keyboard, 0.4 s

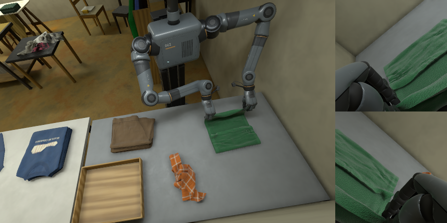R 192 902 553, -1 100 -3, 17 -2 -98, 0, tips 16 35 124, 24 51 125, 6 53 125, -13 47 121. L 437 900 600, 2 100 -3, -19 3 98, 0, tips 17 -37 124, 24 -53 125, 6 -53 126, -13 -48 121. Base. Camera 999, -9 82 56, 99 10 0

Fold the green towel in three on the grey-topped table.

R> d4 r18 s27 i2 j1 x1 L> d4 r18 s27 i2 j1
